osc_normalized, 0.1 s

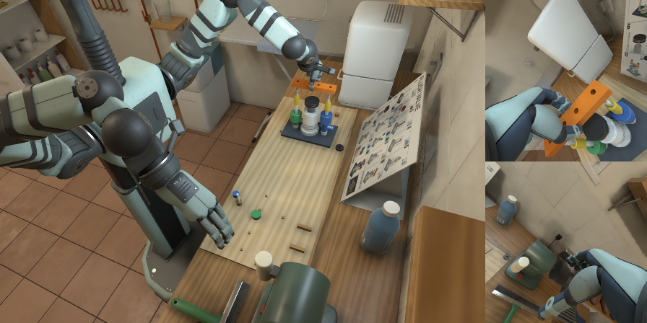R 538 -188 418, 0 0 -100, 100 0 0, 81, tips 13 -10 103, 18 89 104, 3 90 105, -11 90 102. L 417 501 236, -1 1 -100, 18 -98 -1, 27, tips 13 -18 105, 20 -57 105, 6 -58 105, -9 -35 47. Base. Camera 786 -354 883, -44 50 -75, 81 57 -9

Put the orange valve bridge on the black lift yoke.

[0.000, 0.000, 0.000, 0.000, 0.000, 0.000, -1.00, 0.000, 0.000, 0.000, 0.000, 0.000, 0.000, 0.000, 0.000, 0.000, 0.000, 0.000, 0.000, -0.003, -0.011, -0.006, 0.000, 0.002, -0.014, 0.71, 0.000, 0.000, 0.000, 0.000, 0.000, 0.000, 0.000, 0.000, 0.000, 0.000, 0.000, 0.000, 0.000, 0.000, 0.000]
